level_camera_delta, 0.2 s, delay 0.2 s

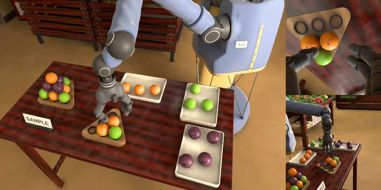R -159 724 564, -1 100 -2, 86 1 51, 67, tips 0 -45 177, 15 44 178, -15 44 178. Base. Camera 833, -4 73 68, 100 6 0

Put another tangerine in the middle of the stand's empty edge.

R509499599501491499502t500499500i500501500m500501500 B500500500
